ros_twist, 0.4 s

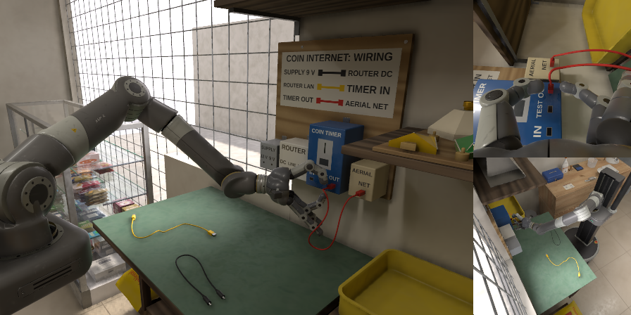R 712 -394 1034, 39 -92 0, -1 0 -100, 27, tips 0 -26 158, 30 125 157, 0 24 160, -30 125 156. Camera -170 -693 1384, 79 55 -27, 58 -82 0

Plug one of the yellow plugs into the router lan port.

twist: {linear: {x: -0.121, y: 0.112, z: 0.001}, angular: {x: 0.09, y: 0.04, z: -0.01}}
gripper: {position: 0.027}
thumb: {thumb_x: 0.000, thumb_y: 0.000, thumb_z: 0.000}
index: {index_x: 0.000, index_y: 0.000, index_z: 0.000}
middle: {middle_x: 0.000, middle_y: 0.000, middle_z: 0.000}
ring: {ring_x: 0.000, ring_y: 0.000, ring_z: 0.000}
